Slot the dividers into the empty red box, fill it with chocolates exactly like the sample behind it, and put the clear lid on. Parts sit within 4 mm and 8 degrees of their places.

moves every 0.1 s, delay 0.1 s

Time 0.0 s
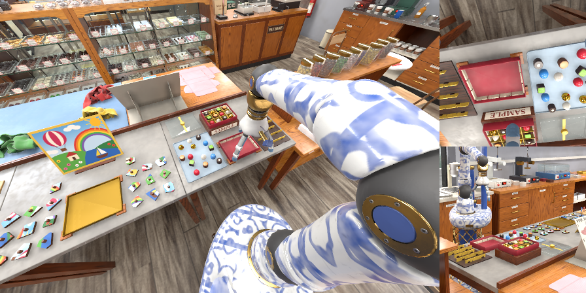C552 R526607338500600500403500524142t500418647i571541647m429541647e542527259

hold
B502499503
B507496512
B514492525
B521489537
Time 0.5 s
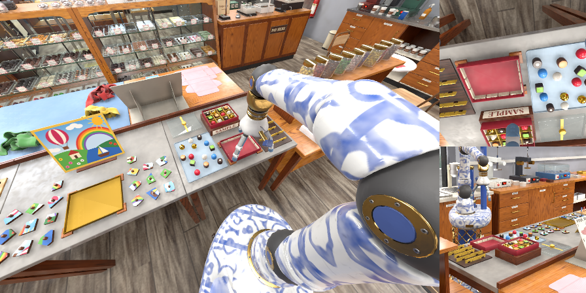C552 R526607338500600500403500524142t500418647i571541647m429541647e541527259

B528486548
B533483557
B537481564
B541480569
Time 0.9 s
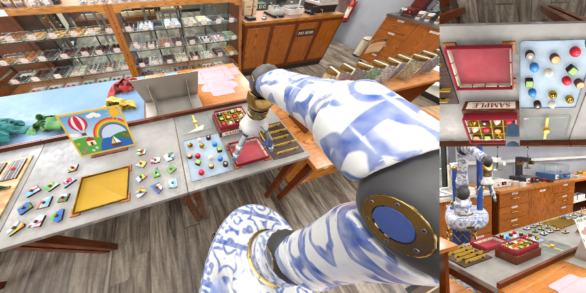C552 R526607338500600500403500524142t500418647i571541647m429541647e540527257

B544479574
B544479576
B544479575
B542480572
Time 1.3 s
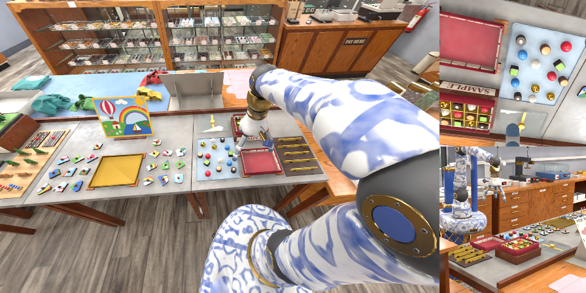C552 R526607338500600500403500524142t500418647i571541647m429541647e540527257

B539481567
B535482561
B531484553
B525487543
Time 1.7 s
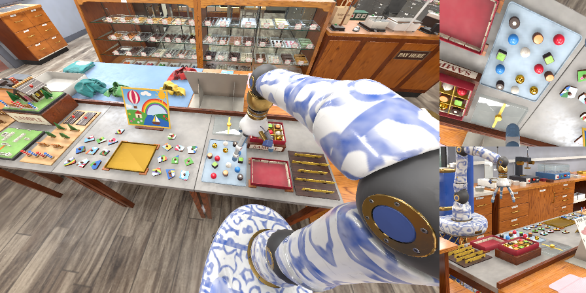C552 R526607338500600500403500524142t500418647i571541647m429541647e541527258

B518491532
B511494520
hold
hold
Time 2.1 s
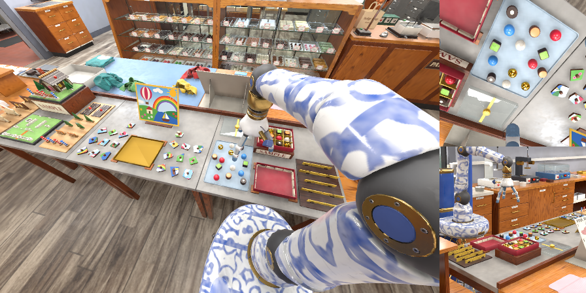C552 R526607338500600500403500524142t500418647i571541647m429541647e541527259

hold
hold
hold
R511504500t500505500i495497500m505497500
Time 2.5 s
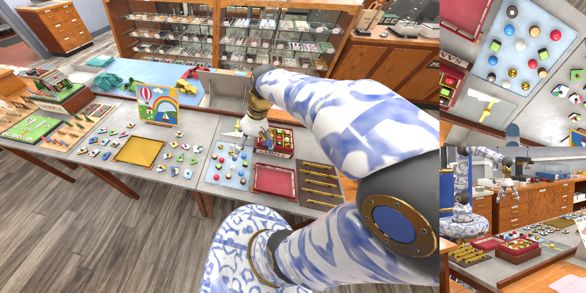C552 R526607338500600500403500524142t500418647i571541647m429541647e542527259

R523509501t500511500i491495500m509495500
R533513501t500511500i490494500m510494500
R537515501t500509499i491495499m509495499
R538515501500504500500t500507500i491495500m509495500
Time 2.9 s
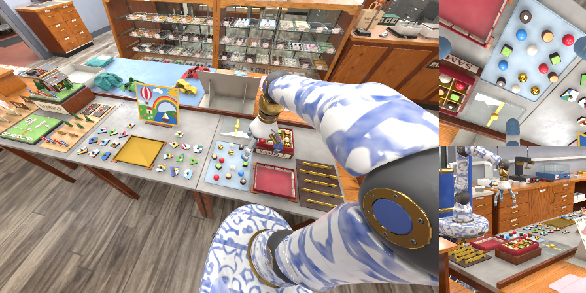C552 R537612338499600500403499524124t500429647i561535647m439535647e542527259

R539515501500508499500t500505500i490494500m510494500
R539515501499512499500t500506500i490494500m510494500
R538515501499515499500t500507500i490494500m510494500
R538515502499518499500t500508500i490494500m510494500
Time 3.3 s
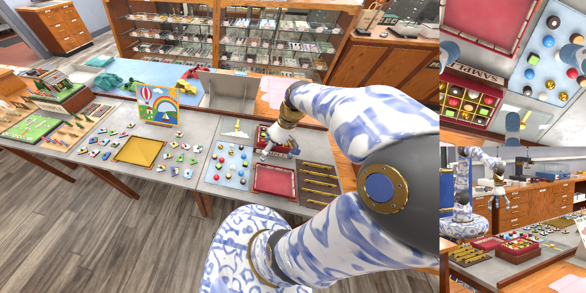C552 R554619339499600499407500537101t500438647i549528647m451528647e544528262

R538514502499520498500t500508500i490494500m510494500
R539514502499522498500t500508500i490494500m510494500
R539515501499524499500t500508500i489494500m511494500
R538515501499524499500t500509500i489494500m511494500
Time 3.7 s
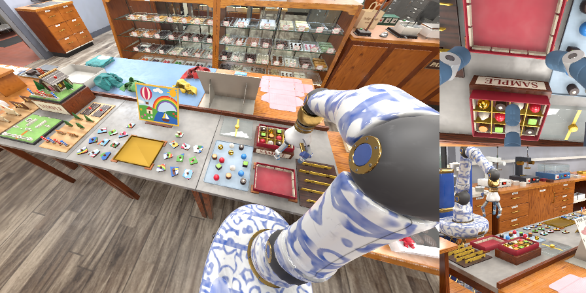C552 R572625339500600497424502565076t500448647i537521647m463521647e547529270

R538515502499524498500t500511500i489494500m511494500
R539515502498525498500t500512500i489494500m511494500
R539515501498525499500t500512500i489494500m511494500
R538515501499525499500t500512500i495497500m505497500
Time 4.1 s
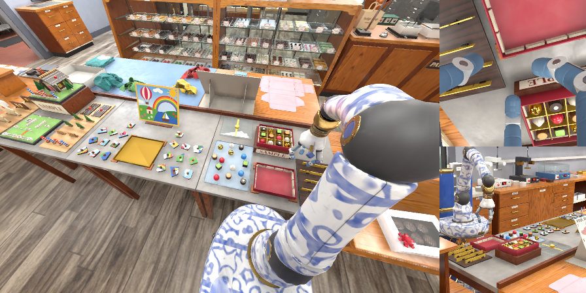C552 R589632340500600494454505588047t500461647i524514647m476514647e551532280

R538515501499525498500t500513500i495497500m505497500
R538516502499524498500t500513500
R538517502499522498500t500503499i493496498m507496498
R537519501499520499500t500512494i482489490m518489490
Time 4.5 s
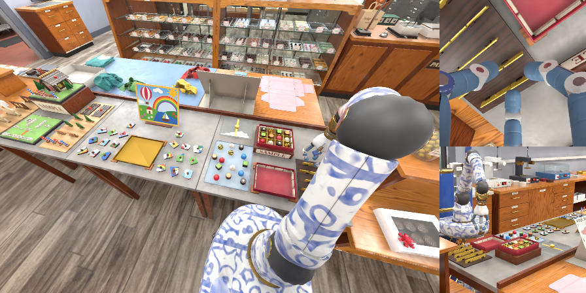C552 R606640341499600492490508599027t500477647i518511647m482511647e558537290

R535521501499519499500t500502499i498499499m502499499
R533525501500517498500t500509497i493496496m507496496
R530528501500514498500t500512495i489494493m511494493
R524530501500509499500t500496502i507504503m493504503
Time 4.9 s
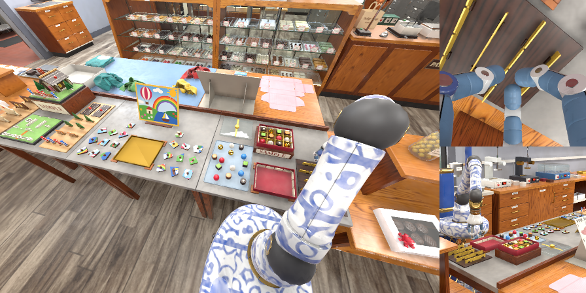C552 R621650341498600491517509598007t500484643i508505642m492505642e567546300

R519532501t500493505i511507506
R511530501m490507505
R505524501i505503502
R501513500
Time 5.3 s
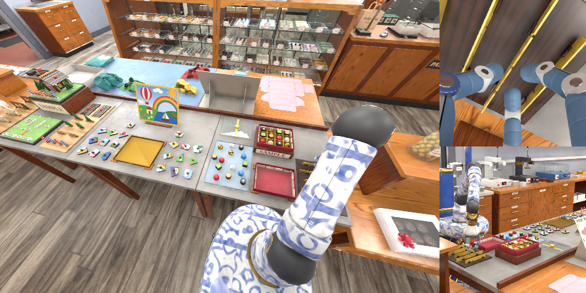C552 R628664341497600491523510597022t500480647i516510647m484509646e575554307

R500504499500501500500
hold
R500499500
hold
hold
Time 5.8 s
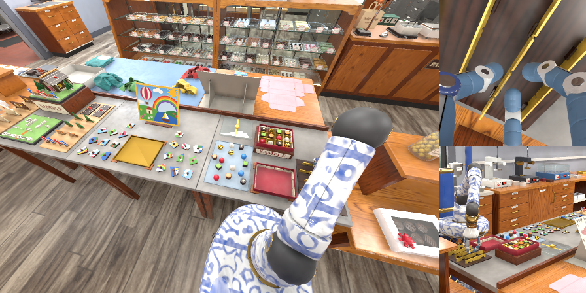C552 R629666341497600491524510597023t500480647i517510647m483510646e576556308

R501506500t500506499i496498500m503498500
R502512500e502507506
R502513500t500506500i496497500m504498500e501507506
R501512500t500505500i496497500m504498500
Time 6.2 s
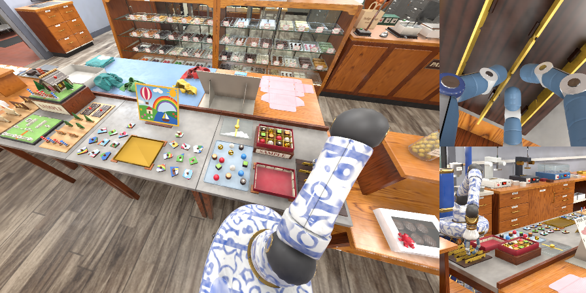C552 R629669341497600491523510597016t500485646i514508647m486508646e576558309

R500507500t500505500i496497500m504498500
R500502500501499500500t500505500i495498500m504498500
Rt500505500i495497500m504498500
Rt500499500i500500499m504497500
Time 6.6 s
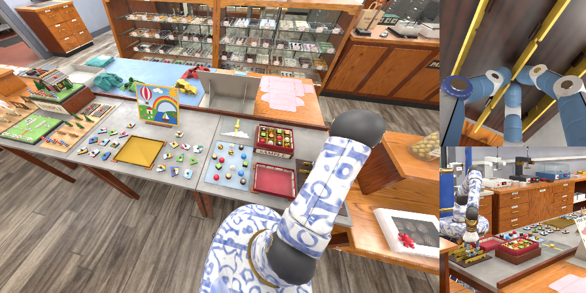C552 R629672341497600491523509597007t500490647i510506647m490506647e577559310

Rt500503499i497497498m502498499
R500498500t500507496i493495495m505496496
R500489499t500511494i490493494m508495494
R497478499m508494494
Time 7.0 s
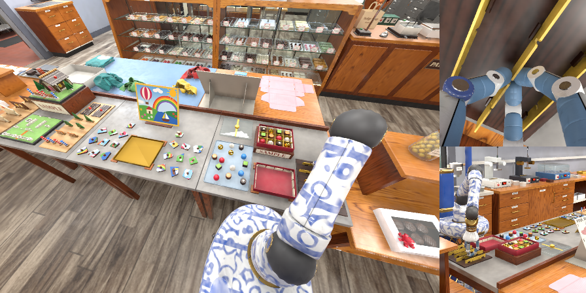C552 R629671341497600491523509597002t500491647i507505646m492505646e577559310

R484474499i491493495m508494495
R468476499
R455486499499500499500
R448495498
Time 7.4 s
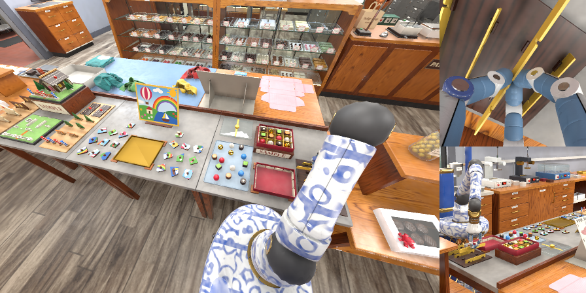C552 R620660341498600492523508597001t500492646i506505646m493505645e570551306

R446499498499500499500
R446500497499500499500
R446500497499500499500
R447500498500500499500
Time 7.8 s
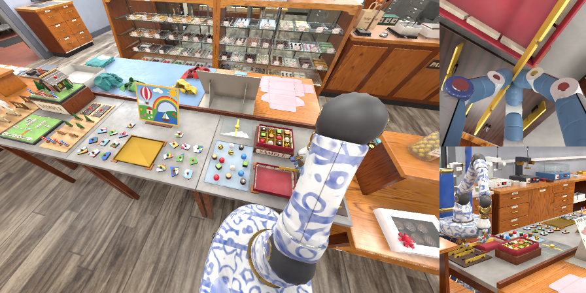C552 R596660340501600491523509597001t500492646i506505646m493505645e557543301

R451500498
R458501498499500500500
R468505499499500500500e483498499
R477507499
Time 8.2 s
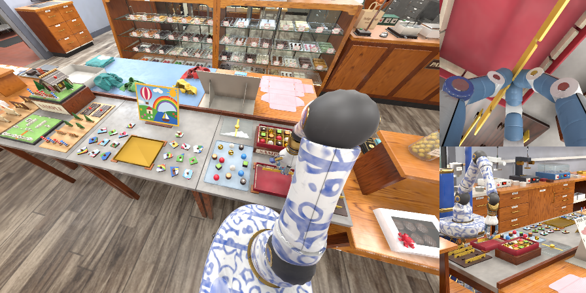C552 R575661339502600490523509597001t500492646i506505646m493505645e547539296

R488505499
hold
R500500500
hold
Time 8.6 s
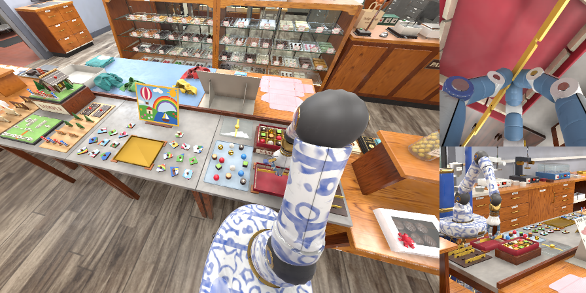C552 R571662339502599490523509597001t500492646i506505646m493505645e543539297

hold
R501502500502500501500
R501504500504501502500
R500505499
R500506500
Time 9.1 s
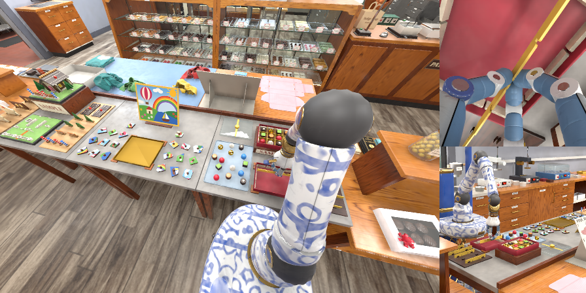C552 R571664339500600494524506597001t500492646i506505646m493505645e544539296

R498505500
R498503501
R499503500501500502500
R500505500501500504500
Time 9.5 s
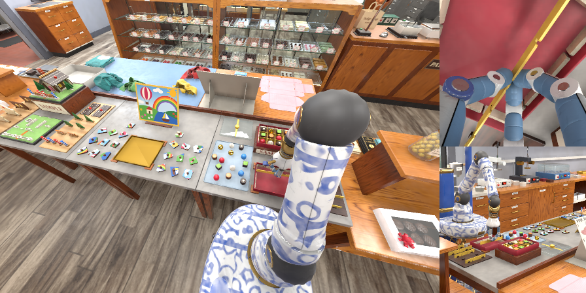C552 R570666339500600494524506597001t500492646i506505646m493505645e545540298

R501506499501500503500
R501507500
R501507500500500501500
R501508500
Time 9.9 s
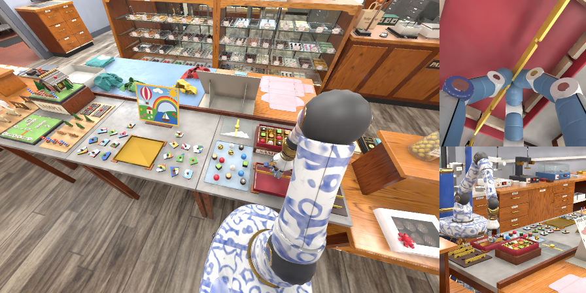C552 R571669339496600495524506597001t500492646i506505646m493505645e547541299

R501508500
R500507499
R500504500
R500501500
